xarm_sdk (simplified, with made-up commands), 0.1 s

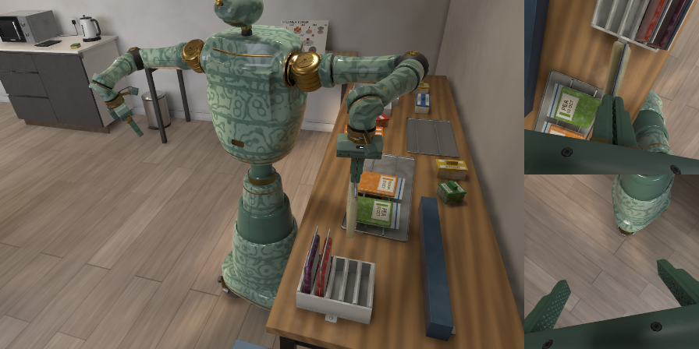R 294 -397 1094, -31 14 -94, 42 91 0, 110. L 288 516 1149, 1 -1 -100, 39 -92 1, 2. Base. Camera 1075 771 1702, -68 -48 -55, -55 83 -6
right.set_servo_cartesian([293.7, -397.3, 1094.2, -179.9, -20.2, 154.9])
right.set_gripper_position(850)
left.set_servo_cartesian([288.0, 515.9, 1149.2, 179.4, -0.3, 22.7])
left.set_gripper_position(13)
base.move(0.0, 0.0, 0.0)

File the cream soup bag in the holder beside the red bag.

right.set_servo_cartesian([294.1, -397.2, 1094.1, -179.9, -20.2, 154.9])
left.set_servo_cartesian([311.6, 515.0, 1149.9, 179.4, -0.4, 16.6])
left.set_gripper_position(0)
base.move(0.1, 0.0, 0.0)
